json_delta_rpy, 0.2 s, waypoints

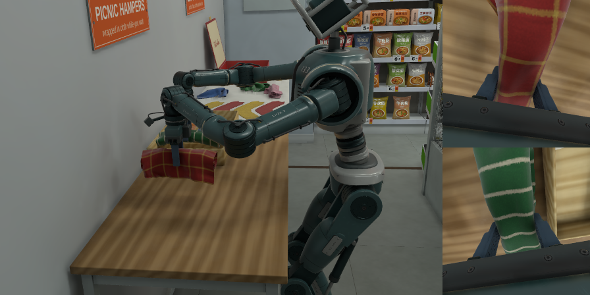R 553 -57 161, 0 1 -100, 1 -100 -1, 54. L 526 204 166, 0 0 -100, 1 -100 0, 49. Base. Camera 166 1584 706, 15 -93 -34, -99 -14 -4

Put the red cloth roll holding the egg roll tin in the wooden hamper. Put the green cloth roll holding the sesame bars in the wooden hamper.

{"right": {"position": {"x": -0.3, "y": 0.3, "z": 0.7}, "rotation": {"roll": -0.2, "pitch": 0.1, "yaw": 0.5}, "grip": 0.46}, "left": {"position": {"x": -0.2, "y": -0.4, "z": 0.5}, "rotation": {"roll": 0.0, "pitch": 0.0, "yaw": -0.5}, "grip": 0.42}, "base": {"forward": 0.2, "left": -13.2, "turn_left": 0.0}}
